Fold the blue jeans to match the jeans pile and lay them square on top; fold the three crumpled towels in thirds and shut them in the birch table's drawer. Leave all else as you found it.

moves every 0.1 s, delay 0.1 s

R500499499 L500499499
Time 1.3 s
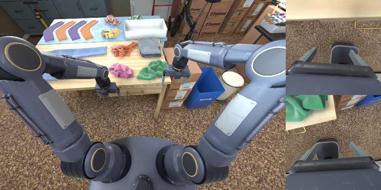C558 R546637358500600500600500497110e574543294 L447659346500600500600500497110e428543297

R508496496 L493493498
R519492491 L482484496
R528488486 L474477493
R533487484 L470473493
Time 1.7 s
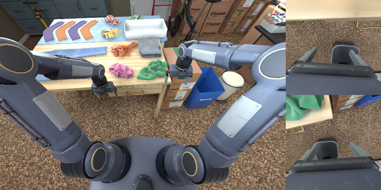C558 R551635356500600500600500497110e575542291 L442655345500600500600500496110e426541293

R535487484 L468472493
R536486484 L467471493
R538485482 L465469492
R539485482 L464469492
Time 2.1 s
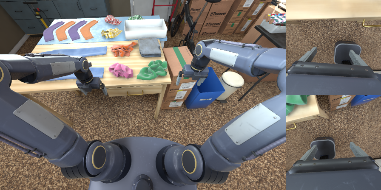C558 R567629349500600500600500497110e580539280 L428642343500600500600500496110e421538281

R539485482 L464469492
R537485483 L465470493
R536485484 L467471493
R535486484 L469473493
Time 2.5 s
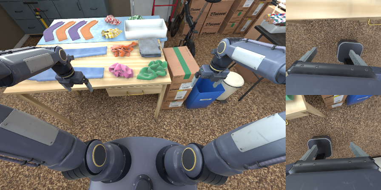C558 R584623342500600500600500497110e583536269 L412629340500600500600500496110e420535271

R534487484 L469473493
R529488486 L473476493
R521492490 L480483495
R508497495 L492493498
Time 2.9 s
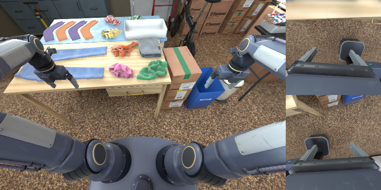C558 R598617336500600500600500497110e583535263 L399618337500600500600500497110e420534266

R502499499
hold
hold
hold
hold
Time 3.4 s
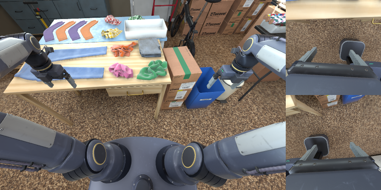C558 R599617335500600500600500497110e583535262 L399617337500600500600500497110e420534265

R499499499 L500499498
hold
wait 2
R493495514507500500500
R485490529514500500500
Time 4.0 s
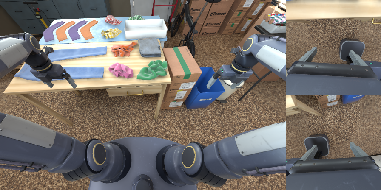C558 R598617335500600500600500497110e583535262 L399617337500600500600500497110e420534265

R482487533517500499500 L500500499
R483487533517500499500
R483487534517500500500
R483488532516500500500
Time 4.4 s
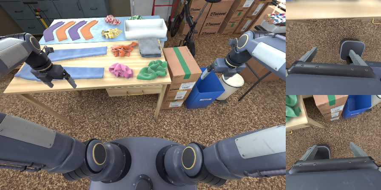C558 R592612349501597523600500497110e582534261 L399617337500600500600500497110e420534265

R490492519510500500500
R497496505504500500500
hold
hold
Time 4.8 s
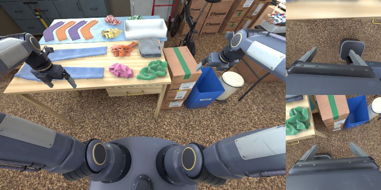C558 R587609358501593537600500496110e582534261 L399617337500600500600500497110e420534265

R500500499
hold
hold
R501500499
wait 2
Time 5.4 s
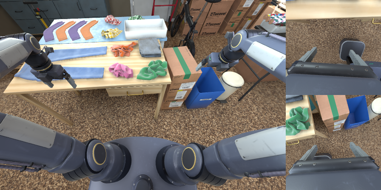C558 R587609358501593537600500497110e582534261 L399617337500600500600500497110e420534265

hold
B502502500
B507507502
B515513504
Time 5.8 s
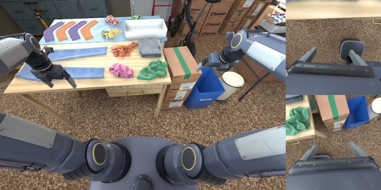C558 R587609358501593538600500497110e582534261 L398617337500600500600500497110e420534265

B524520506
B531527507
B537533509
B542538510
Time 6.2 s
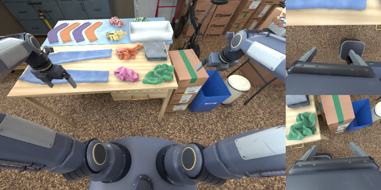C558 R587609358501593538600500497110e583534259 L398617337500600500600500497110e421534264

B545541511
B548543512
B549544512
B548543512
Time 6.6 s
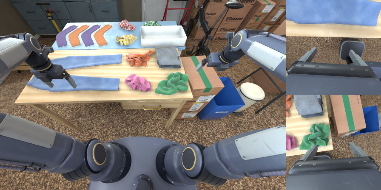C558 R587609358501593538600500497110e582534261 L398617337500600500600500497110e419534266

B548543512
B544539511
B539535509
B533529508
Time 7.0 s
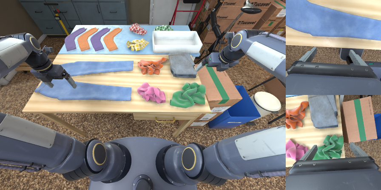C558 R587609358501593537600500497110e584534257 L399617336500600500600500496110e422534263

B526523507
B519517505
R501500499 B511510503
hold
